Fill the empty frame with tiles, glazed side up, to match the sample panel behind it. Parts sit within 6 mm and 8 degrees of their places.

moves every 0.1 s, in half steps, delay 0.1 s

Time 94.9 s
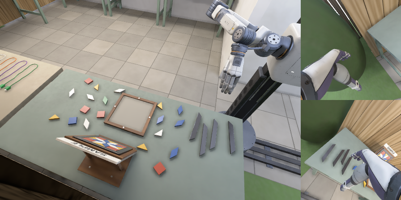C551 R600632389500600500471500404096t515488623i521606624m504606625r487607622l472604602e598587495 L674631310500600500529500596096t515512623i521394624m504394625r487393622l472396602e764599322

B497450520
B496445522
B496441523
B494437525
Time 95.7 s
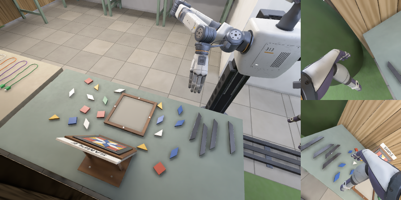C551 R559632390500600500485500401096t515488623i521606624m504606625r487607622l472604602e544587494 L645631322500600500515500599096t515512623i521394624m504394625r487393622l472396602e733599346

B486429529
B484429529
B483431529
B482433528
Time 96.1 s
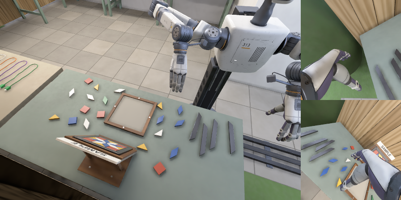C551 R536632391500600500493500400096t515488623i521606624m504606625r487607622l472604602e512587493 L627631331500600500507500600096t515512623i521394624m504394625r487393622l472396602e713599362

B481436527
B480438526
B480442524
B481446523
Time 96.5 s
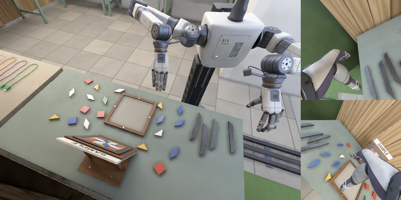C551 R515632393500600500501500400096t515488623i521606624m504606625r487607622l472604602e482587492 L611631340500600500498500600096t515512623i521394624m504394625r487393622l472396602e694599379

B482450521
B482456519
B483462517
B485467515
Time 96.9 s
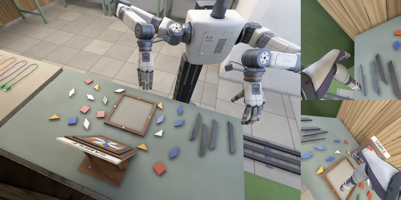C551 R499632394500600500508500400096t515488623i521606624m504606625r487607622l472604602e460587492 L598631348500600500492500600096t515512623i521394624m504394625r487393622l472396602e678599392

B488472513
B490478510
B493486507
B497494504
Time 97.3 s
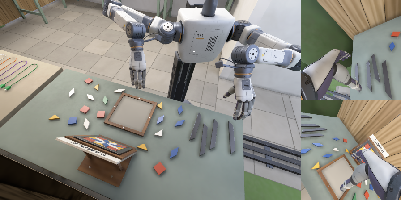C551 R491632395500600500511500401096t515488623i521606624m504606625r487607622l472604602e447587491 L591631353500600500489500599096t515512623i521394624m504394625r487393622l472396602e668599400

hold
hold
hold
hold
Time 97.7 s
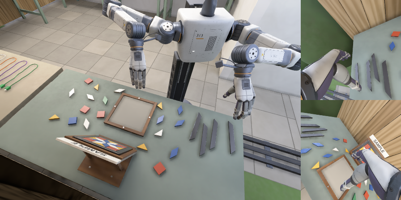C551 R492632395500600500512500401096t515488623i521606624m504606625r487607622l472604602e445587491 L592631353500600500488500599096t515512623i521394624m504394625r487393622l472396602e668599401

hold
hold
hold
hold
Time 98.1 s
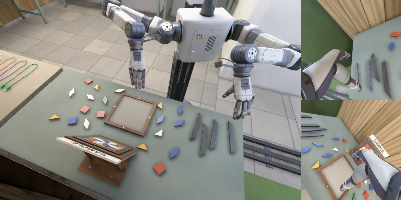C551 R491632395500600500512500401096t515488623i521606624m504606625r487607622l472604602e445587491 L591631353500600500488500599096t515512623i521394624m504394625r487393622l472396602e668599401

hold
hold
hold
R497498497
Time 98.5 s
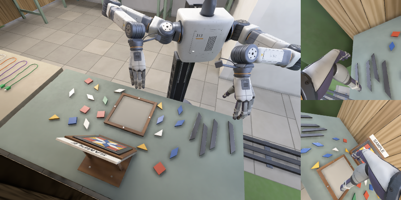C551 R491632395500600500512500401096t515488623i521606624m504606625r487607622l472604602e445587491 L591631353500600500488500599096t515512623i521394624m504394625r487393622l472396602e667599401

R492496491499502499500
R481492480497506497500
R469490469496508496500e493512490
R456486462495510494500e492518488
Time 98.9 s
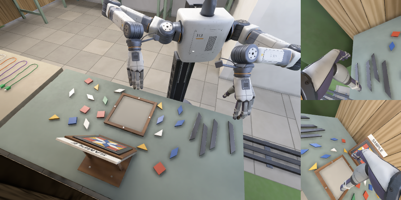C551 R488631393502600499509499400096t515488623i521606624m504606625r487607622l472604602e445587490 L592631353500600500488500599096t515512623i521394624m504394625r487393622l472396602e667599401

R444484454492514494500e492520486
R432484448492518494500e491522481
R421484442492520491500e489524477
R410486439492520491500e490526474
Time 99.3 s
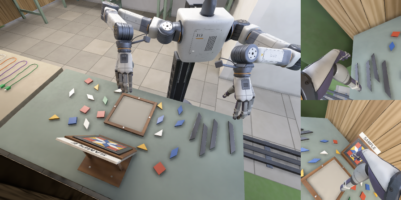C551 R477627383506600494499494400096t515488623i521606624m504606625r487607622l472604602e443591487 L591631353500600500488500599096t515512623i521394624m504394625r487393622l472396602e667599401

R397490437493522493500e488528473
R388498438493526493500e490526469
R379504441493528493500e491524464
R373512446495530494500e491528461
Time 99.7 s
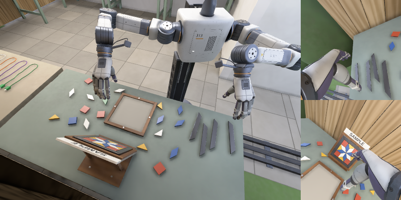C551 R455626370511599487482490402096t515488623i521606624m504606625r487607622l472604602e441597481 L591631353500600500488500599096t515512623i521394624m504394625r487393622l472396602e667599401

R367518452497530494500e492528456
R366524459499530496500e493526454
R361532466501532499500e496522455
R365538473504532499500e497520453
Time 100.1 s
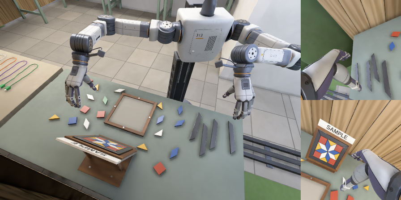C551 R428630360513598484461490408096t515488623i521606624m504606625r487607622l472604602e439602472 L591631353500600500488500599096t515512623i521394624m504394625r487393622l472396602e667599401

R369542483504532499500e497520453
R374542491506530500500
R383542500508530503500
R389542508510528505500
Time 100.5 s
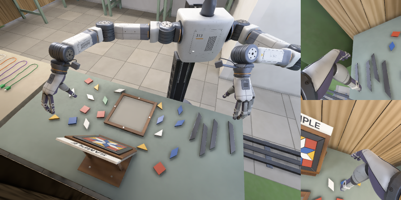C551 R402638357511598485442494418096t515488623i521606624m504606625r487607622l472604602e439606462 L591631353500600500488500599096t515512623i521394624m504394625r487393622l472396602e667599401

R398538513510528505500
R407532521510526505500
R417528525510524505500
R425522529508522506500
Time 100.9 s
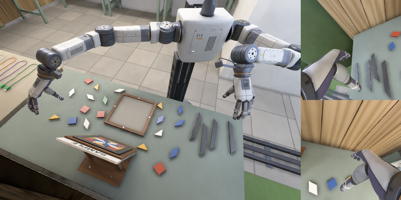C551 R381646360506599491428498430096t515488623i521606624m504606625r487607622l472604602e440607452 L591631353500600500488500599096t515512623i521394624m504394625r487393622l472396602e667599401

R435518527508520506500e508496468 Le499500501
R444512528508518506500
R454508527508516506500
R464506526507512504500
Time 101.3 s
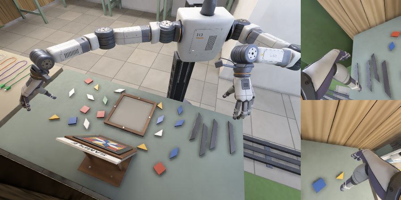C551 R368649366503600496420500441096t515488623i521606624m504606625r487607622l472604602e441607445 L591631353500600500488500599096t515512623i521394624m504394625r487393622l472396602e667599401

R471502522506510503500
R480502516506508503500
R487500509
R493500504501502501500
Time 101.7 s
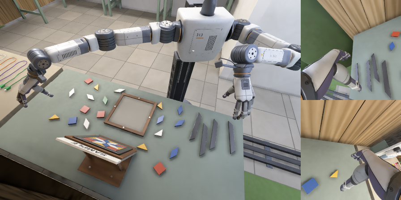C551 R363650371500600500416500446096t515488623i521606624m504606625r487607622l472604602e442607441 L591631353500600500488500599096t515512623i521394624m504394625r487393622l472396602e668599401

hold
hold
hold
R500508500e500508503 L500508500e500508500
R500524500e500524503 L500524500e500524500
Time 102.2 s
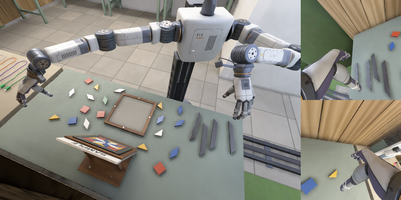C551 R362650371500600500415500447096t515488623i521606624m504606625r487607622l472604602e443607440 L591631353500600500488500599096t515512623i521394624m504394625r487393622l472396602e668599401

R500540500e499538501 L500540500e500540500
R500552500e499546501 L500552500e500548500
R500554500e499548501 L499554499e500550500
R500554500e500548500 L500554500e500550500
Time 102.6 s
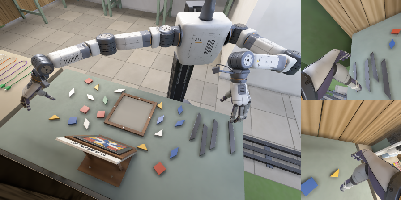C551 R362659371500600500415500447096t515488623i521606624m504606625r487607622l472604602e443614441 L591640353500600500488500599096t515512623i521394624m504394625r487393622l472396602e668606401

R500548500e500546500 L500548500e500548500
R500542500e500546500 L500544500e500546500
R500544500e500546500 L500546500e500546500
R500542500e500546500 L500542500e500544500
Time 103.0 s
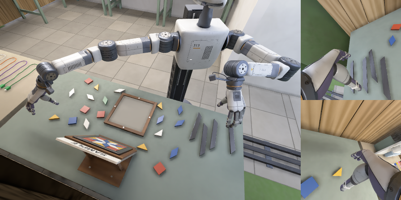C551 R362668371500600500415500447096t515488623i521606624m504606625r487607622l472604602e442623441 L591650353500600500488500599096t515512623i521394624m504394625r487393622l472396602e668616401

R500532500e501542499 L500532500e500536500
hold
hold
hold
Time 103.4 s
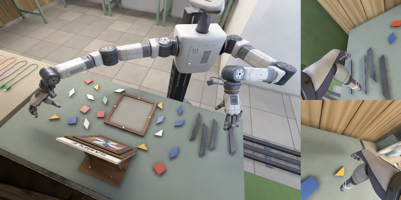C551 R362674371500600500416500447096t515488623i521606624m504606625r487607622l472604602e443631441 L591655353500600500488500599096t515512623i521394624m504394625r487393622l472396602e668623401

hold
hold
hold
hold
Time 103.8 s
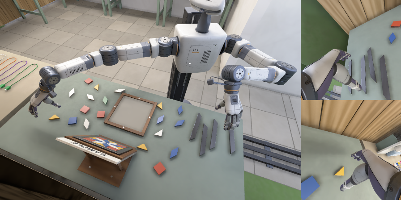C551 R362674371500600500415500447096t515488623i521606624m504606625r487607622l472604602e443631441 L591655353500600500488500599096t515512623i521394624m504394625r487393622l472396602e668623401

Ri501500500r500492501l500499501
Ri502500500m501500500r500462496l502480507
Ri502500500m502500500r502437471l505448498
Rm502500500r502447450l507438471
Rr502474452l505459452
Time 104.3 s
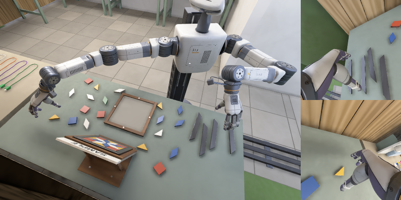C551 R362674371500600500415500447096t515488623i523605624m505606625r487566616l474580609e443631441 L591655353500600500488500599096t515512623i521394624m504394625r487393622l472396602e668623401

Rl502486462
Rr501500491l500500483
hold
R500502500t500511501i501485501m500488500r500500498l501501497 L496502504500504500500
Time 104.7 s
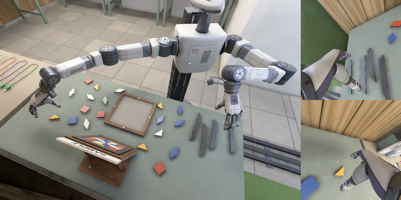C551 R362674371500600500415500447096t515488623i523606624m506606625r490540568l478538562e443631441 L591655353500600500488500599096t515512623i521394624m504394625r487393622l472396602e668623401

R500504500t500512501 L487508509500510500500
R500508500t500514501i500487500m500488500 L471516519500522500500
R499510499t500512500i500489500m500488500 L451524529500538500500
R497516500t500512500i500489500m500488500 L432534542500552500500
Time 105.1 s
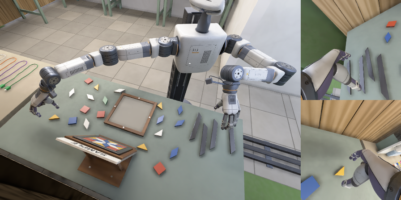C551 R362674371500600500415500447077t515500624i524590625m506594625r490540566l479539559e443631441 L589657355500600500496500600096t515512623i521394624m504394625r487393622l472396602e667624401

R499524501t500511500i500495500m500488500 L418540552500564500500
R497530503500502500500t500504500i500496500m500495500 L407546559500570500500
R497532503t500503500m500497500 L406546560500572500500
R497528500t500502500i500496500 L406548560501572501500e465528489
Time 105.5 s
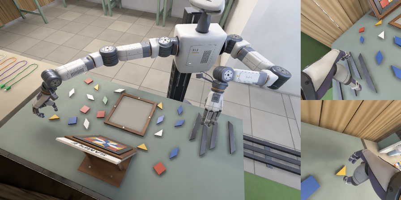C551 R362679371500600500415500447054t515513624i524581625m506581625r490540566l479539559e443632441 L573664365501600500538500593096t515512623i521394624m504394625r487393622l472396602e664630399

R500522500i500499500 L407548559501572501500
R500514500t500503500i500498500m500497500 L413542554501568501500
Rt500501500i500501500m500499500 L426536547501558501500
L444528536500544503500
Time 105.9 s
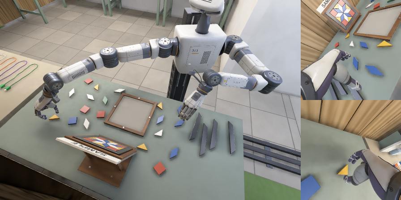C551 R362683371500600500415500447049t515515624i524578626m506580625r490540566l479539559e443634441 L554674377501600500578499563096t515512623i521394624m504394625r487393622l472396602e655636397

Rt500499500 L462520524499530501500
L480512513500516500500
L491504505
hold
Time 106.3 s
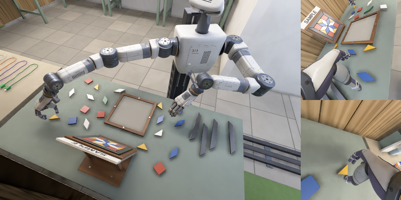C551 R362684372500600500415500447050t515515624i524579625m506579625r490540566l479539559e443634441 L545678383500600500590500543096t515512623i521394624m504394625r487393622l472396602e649640396

L500500500
hold
hold
R499518499
R499534499
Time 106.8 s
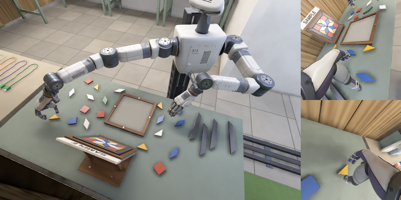C551 R362684371500600500415500447050t515514624i524579625m506579625r490540566l479539559e443634441 L545678383500600500591500542096t515512623i521394624m504394625r487393622l472396602e649640396

R500538500
R499530501
R499518501
R500510500
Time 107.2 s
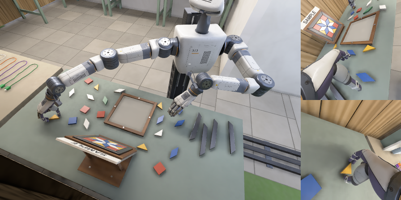C551 R361691371500600500415500447050t515514624i524579625m506579625r490540566l479539559e443636440 L545678383500600500591500542096t515512623i521394624m504394625r487393622l472396602e649640396

Re501494499
L499502499500502500500
hold
L499502499
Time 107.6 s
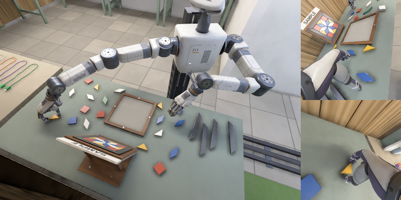C551 R361691372500600500415500447050t515515624i524579625m506579625r490540566l479539559e443636439 L545678383500600500591500542096t515512623i521394624m504394625r487393622l472396602e649640396

Rt500499500m501500500
R499506499
R500502500
R501500499
hold
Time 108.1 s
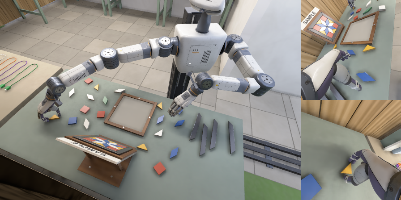C551 R361691372500600500415500447050t515514624i524579625m507579625r490540566l479539559e443636439 L545678383500600500591500542096t515512623i521394624m504394625r487393622l472396602e649640396

hold
Rm499500500
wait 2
Lr500502500
Li501500500m501500500r500520501l501508504
Li502500500r501551487l503537506
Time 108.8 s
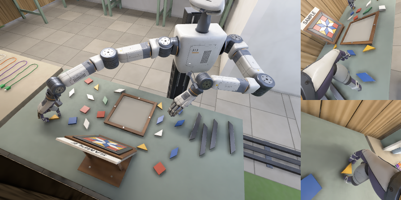C551 R362691371500600500415500447050t515514624i524579625m506579625r490540566l479539559e443635439 L545678383500600500591500542096t515512623i521394624m504394625r488395622l472396602e649640396

Li502500500m502500500r502562458l507561486
Lr502542447l506553460
Lr502515462l505527456
Ll501504474
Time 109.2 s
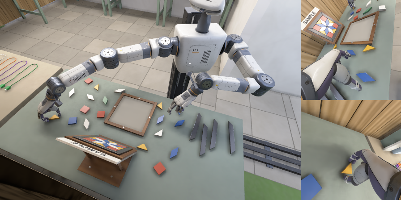C551 R362691371500600500415500447050t515514624i524579625m506579625r490540566l479539559e443635439 L545678383500600500591500542096t515512623i523394624m506394625r489460576l479461579e649640396

Ll500500491
Rt500505500i500495500m500495500 Lt500495501i501507501m500506500r500500497l500499495
L496500501499502501500t500488501i501515501m500512500
Rt500505500i500495500m500495500 L490500504500506503500t500487501i500514501m500512500
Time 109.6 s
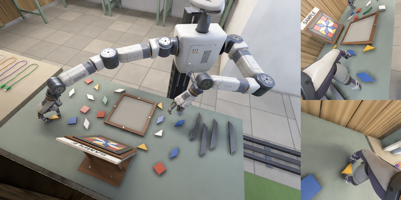C551 R362691371500600500415500447046t515516624i524577626m506577625r490540566l479539559e443635439 L545678383500600500591500542096t515509624i524399625m506397625r490460568l479461561e649640396

R500500500t500504500i500495500m500495500 L481500509498514504500t500487500i500511500m500512500l500500499
Rt500504500i500495500m500495500 L474500510498520507500t500488500i500511500m500512500
Rt500504500i500494500m500495500 L466502513497526511500t500487500i500511500m500512500
Rt500504500i500494500m500495500 L461502514497530511500t500494500i500505500
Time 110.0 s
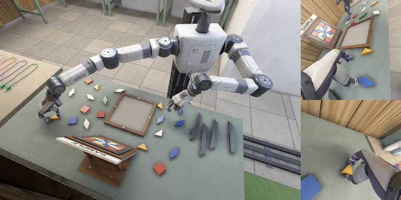C551 R362691371500600500415500447035t515521624i524571626m506570625r490540566l479539559e443635439 L540678385496600499595504531062t515493624i524416626m506414625r490460567l479461560e648641396

Rt500499500i500494500m500495500 L458500514497532511500t500495500m500502500r500499499l500500499
Rt500499500i500494500m500495500 L458500514498532513500i500503500m500504500
Ri500493500m500494500 L458502514498532513500t500497500m500504500
R500500500i499493500m500494500 L457502516500532511500i500502500m500502500
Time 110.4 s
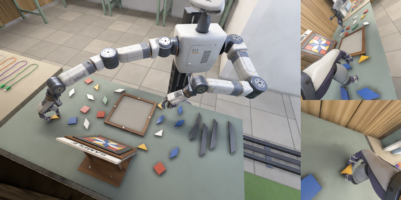C551 R361690371500600500415500447032t515519625i524566626m506566626r490540566l479539559e443635439 L532679388488599499599512509050t515486624i524421626m506420625r490459566l478461559e643646396

Ri499492499m501494499 L458502514501532513500t500492499i500504499m500504499r500500498l501500499e470510500
R500498500i499491499m501493499 L458502514501532513500t500499500i500502500m500501500r500501500l501500500e469500499
R500482500i500491499m500493499 L460502513501532513500i500499500l500500501e466496499
R501464501500498500500i499491499m500493499 L457502516502532511500i500498500l500500501e459498500
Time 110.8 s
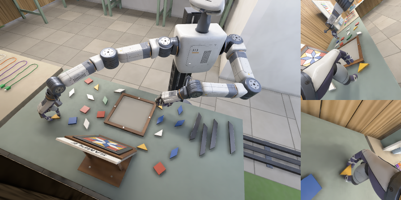C551 R362690371500600500415500447030t515516625i524560627m507561626r490540566l479539559e443635439 L523679391480598503597521486043t515482624i524424625m506423625r490460565l479461559e637648396

R507454507500492500500i499491498m500493499 L458500514502532511500t500501500i500499500r500500501e455500501
R515456516500484500500m500493499 L458500514502530511500e452504504
R529466531500470500500i499494499m500493499 L464500512504528510500e456502506
R542478545499454499500t500511499i498494498m499496498 L469502510503524509500e462498506
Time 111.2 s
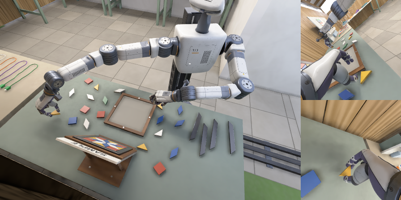C551 R364681373500600500420500441028t515513625i525556627m507557627r490540566l479539559e441633445 L514679394473596510590529466046t515484624i524423625m506423625r490460566l479461559e627648396

R560488562499440499500t501516498i497492497m499495496r500501498l500500498 L479502506503516506500e470494503
R570496569499430499500t501520497i497491496m499494495r500500497 L486500505501510504500e483492502
R574502573500426500500r500500497l501500497 Le492492500
R573508572500426497500m500493497r500500497
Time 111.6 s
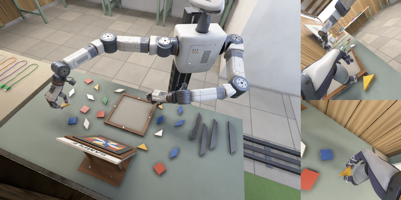C551 R376679386499600500452500412026t515515625i525555626m506556625r490540564l479539558e439627468 L510679395471594515584533457046t515484624i524423625m506423625r490460566l479461559e621647397

R566516565500434497500r500500497l501501498
R555520553500444497500r500500497l500500498 Le500490497
R537518537500460497500
R523514522500474497500r500501497l500500498
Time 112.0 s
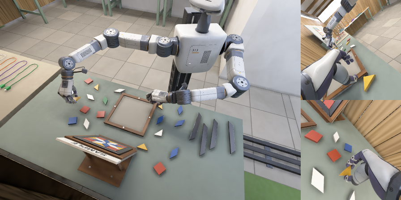C551 R388682398499600500493500400025t515516625i525556626m506556626r490540560l479540555e440628483 L510679395471594515584533457046t515484624i524423625m506423625r490460566l479461559e621646397

R512508510
R504504504500496500500r500501497l500501498
R501502501500498500500
hold
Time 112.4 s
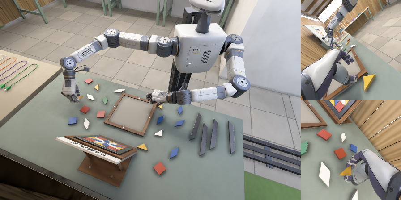C551 R390684400500600500501500400025t515516625i525556626m506556626r490541557l478540553e441629485 L510679395471594515584533457046t515484624i524423625m506423625r490460566l479461559e621645397

Rr500501499l500501499
R499500499
hold
Rr499502499l500501499
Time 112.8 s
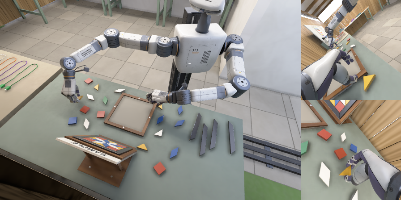C551 R390684400500600500501500400025t515516625i525556626m506556626r490542556l478541551e441629485 L510679395471594515584533457046t515484624i524423625m506423625r490460566l479461559e621645397

hold
R499500499500500497500 L499506501
R496500493502498493500 L496514501
R495502488502496490500 L494520500501502499500
R496502490502498493500 L496522498
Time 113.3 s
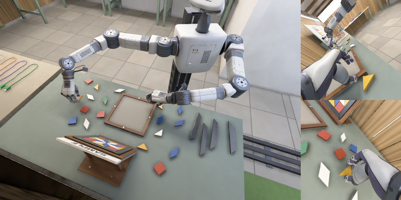C551 R390684399503600500502500400025t515516625i525556626m506556626r489543556l478542551e440629483 L509681396471594515584533457046t515484624i524423625m506423625r490460566l479461559e620646397

R499508496 L499526499
R501518499501500499500 L500528503
R500526500 L500526503
R499526499 L500518500
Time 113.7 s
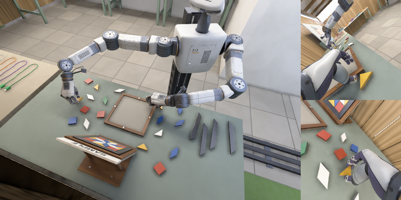C551 R390686398506600501503501400025t515516625i525556626m506556626r489543556l478542551e440630480 L509686396471594516584533457046t515484624i524423625m506423625r490460566l479461559e619649398

R499522501 L500510500
R501514501 L504504507
R500506500 L508500514
R500502500 L511500520
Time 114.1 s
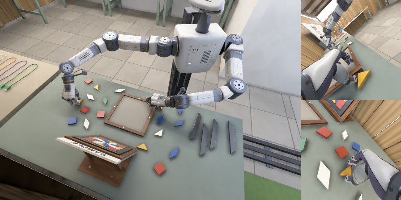C551 R390690398506600501503501400025t515516625i525555626m506556626r489543556l478542551e440631479 L509688396471595516584533456045t515484624i524423625m506423625r490460566l479461559e620651398

L511500520
L512500522
L511500523
L511500523e517488495
